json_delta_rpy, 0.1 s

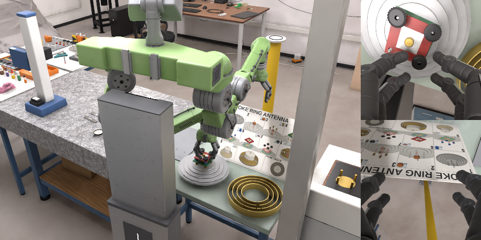R 590 -214 344, 0 0 -100, 0 100 0, 100, tips 18 -58 146, 18 58 147, -18 58 147, -18 -58 147. L 293 -86 140, 0 0 -100, 24 -97 0, 33, tips 19 24 146, 18 -25 147, -18 -23 147, -18 24 147. Base. Camera -971 -641 1139, 76 41 -50, 47 -88 -2

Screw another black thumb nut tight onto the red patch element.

{"right": {"grip": 0.80}, "left": {"position": {"x": -0.4, "y": -2.7, "z": 0.2}, "rotation": {"roll": 0.1, "pitch": 0.1, "yaw": 10.9}}}
